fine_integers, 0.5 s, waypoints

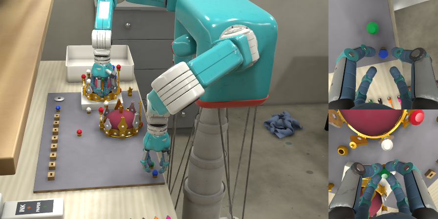R 397 -154 122, 0 1 -100, 92 -38 -1, 12, tips 0 -11 122, 13 0 123, 0 15 122, -12 0 123. L 261 257 54, 0 0 -100, -87 -50 0, 39, tips 0 26 123, 26 0 123, 0 -26 123, -26 0 123. Base. Camera 485 1355 819, -19 -87 -45, -98 19 5
39687,-15445,12169,-26022,-17368,-93,1227,0,-1063,12183,1334,0,12259,0,1504,12203,-1188,0,12255,26079,25713,5364,27176,-15724,-1,3875,0,2616,12342,2608,0,12328,0,-2599,12333,-2583,0,12324,0,0,0

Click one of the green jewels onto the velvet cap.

33719,-13724,13771,-25989,-17368,10,0,0,1124,10594,-2120,0,9417,0,-1755,9657,2095,0,9574,26108,25700,5375,27175,-15724,4,3885,0,2658,12303,2670,0,12274,0,-2610,12328,-2572,0,12329,25,-1,3
